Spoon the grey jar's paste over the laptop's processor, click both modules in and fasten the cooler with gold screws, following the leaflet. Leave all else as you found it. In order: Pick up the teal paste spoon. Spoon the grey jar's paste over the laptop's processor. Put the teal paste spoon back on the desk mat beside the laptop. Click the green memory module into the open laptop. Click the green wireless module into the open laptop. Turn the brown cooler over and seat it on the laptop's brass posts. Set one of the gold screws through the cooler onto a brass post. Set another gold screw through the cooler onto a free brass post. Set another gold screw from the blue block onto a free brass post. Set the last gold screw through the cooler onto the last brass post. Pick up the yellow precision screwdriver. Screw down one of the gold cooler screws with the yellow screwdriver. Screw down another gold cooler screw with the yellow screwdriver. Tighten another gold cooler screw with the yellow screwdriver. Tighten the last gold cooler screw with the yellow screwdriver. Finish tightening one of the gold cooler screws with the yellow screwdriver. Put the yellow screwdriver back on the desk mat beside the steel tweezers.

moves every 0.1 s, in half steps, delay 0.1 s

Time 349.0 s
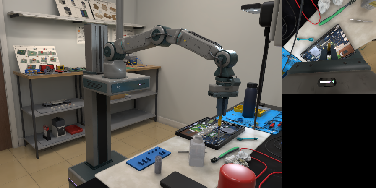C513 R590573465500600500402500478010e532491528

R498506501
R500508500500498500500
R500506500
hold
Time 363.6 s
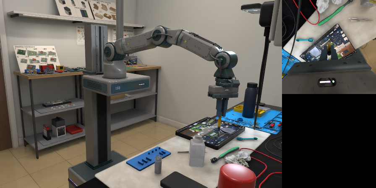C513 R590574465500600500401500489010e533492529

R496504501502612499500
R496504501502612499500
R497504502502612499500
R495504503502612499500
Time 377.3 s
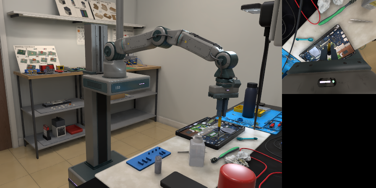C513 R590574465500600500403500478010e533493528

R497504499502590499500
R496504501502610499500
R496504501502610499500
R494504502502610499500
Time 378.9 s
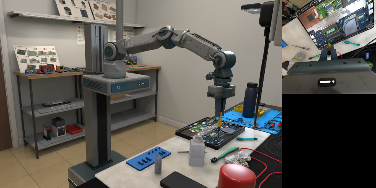C513 R589574467500600499594500533010e541492538

R503504501502610499500
R504506499502610499500
R503506498502610499500
R503506498502610499500
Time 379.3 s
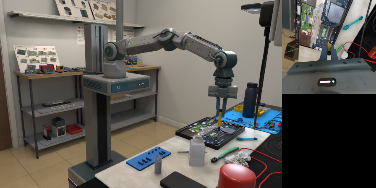C513 R590574467500600499589500455010e542494539

R502506496502610499500
R501506497502610499500
R499506496502610499500e507518503
R499506496502610499500
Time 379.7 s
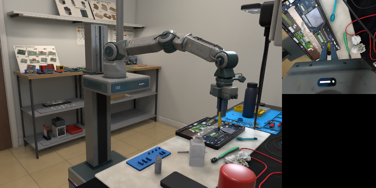C513 R591574467500600500539500408010e543497539

R499506496503604501500
R501502497501566502500
R497498499500526500500
R498496501500504500500
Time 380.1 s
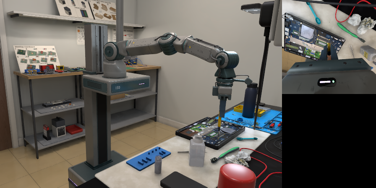C513 R591574466500600500471500404010e543500539

R498492501500492500500
R500494500500454500500
R501496504498414501500
R499498503498394501500
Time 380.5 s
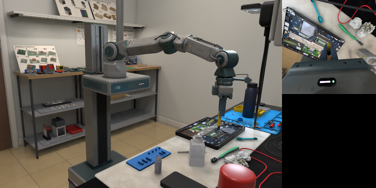C513 R591573466500600500492500400010e543498539

R499498503498390501500e498492501
R495500503498390501500
R496500505498392501500
R498498504498390501500
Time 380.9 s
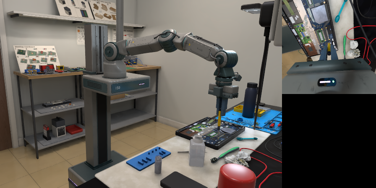C513 R590573467500600499566500425010e543496540

R496500501499390503500
R497500499499390503500
R496498498500390500500e494494495
R494498499500390500500
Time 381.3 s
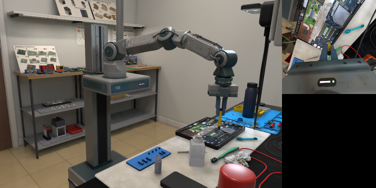C513 R590573467500600500600500495010e542493538

R494500499498390501500
R496500498498390501500
R496500498498390501500
R498498497498390501500
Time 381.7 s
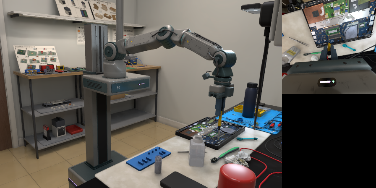C513 R589573467500600500573500569010e540491537

R499498496498390501500
R499500496498390501500
R499500496498390501500
R501498497498390501500e494502492
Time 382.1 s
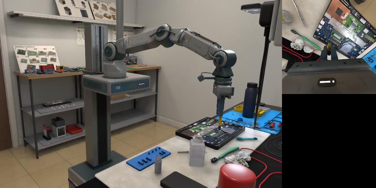C513 R588573466500600500501500600010e538490534

R502498496498390501500
R502500496498390501500
R502500496498392501500
R504500499498390501500
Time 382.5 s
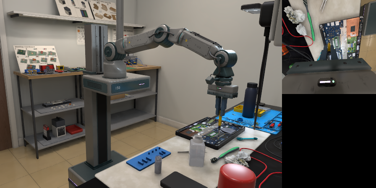C513 R589573465500600500428500570010e536491532

R504500499498390501500
R503500498500390500500
R503500498500398500500
R500500500499436498500
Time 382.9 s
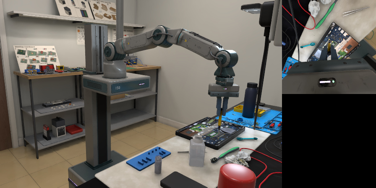C513 R590573465500600500400500497010e534492529

R501500502499476498500
R498498501
hold
hold
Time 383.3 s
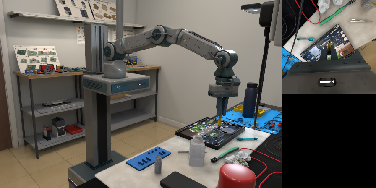C513 R590573465500600500402500478010e533491528

R500502500
R502506499500498500500
R502508499
R499508498
hold
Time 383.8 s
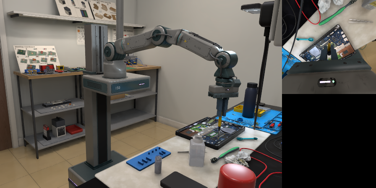C513 R590574465500600500403500477010e533492528

hold
hold
hold
R499504498501546502500
R497504499501590502500e512504514
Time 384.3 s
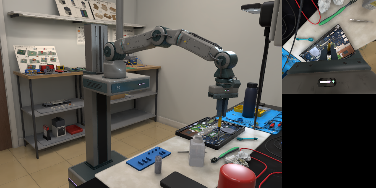C513 R590574465501600500403501477010e533492528

R495504503500608500500
R495504503500610500500
R495504503502612499500
R498504501503612501500
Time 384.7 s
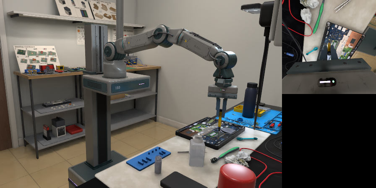C513 R589574465500600499411501546010e535491530

R499504503503610501500
R498504504502610499500
R498504504502610499500e514498520
R499504506502610499500
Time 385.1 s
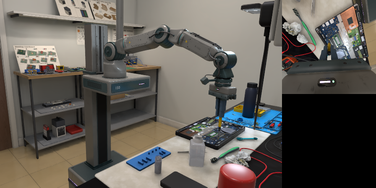C513 R589574466500600500472500596010e536491532

R499504506502610499500
R501504504502612499500
R502504503503610501500
R504504502503610501500
